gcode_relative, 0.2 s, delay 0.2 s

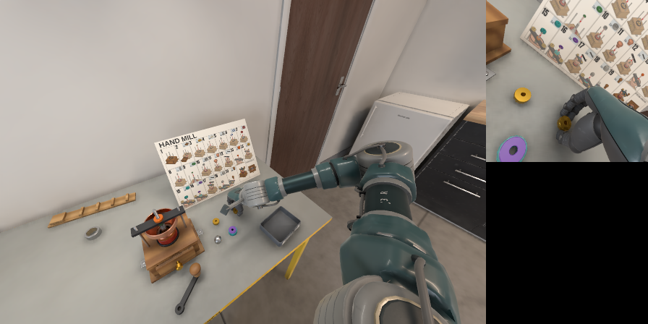R 482 -258 15, 1 0 -100, 100 -1 1, 24, tips 14 27 125, 24 66 126, 5 65 125, -10 43 56, -22 42 50. Base. Camera 124 -53 587, 66 -44 -61, -56 -83 0

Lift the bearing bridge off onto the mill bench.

G91 G1 X0.0 Y0.0 Z0.0 A0.0 B0.0 C0.0 S38.1
M100 (ring) 0.0 0.5 2.7
M100 (little) 1.0 -0.6 2.7
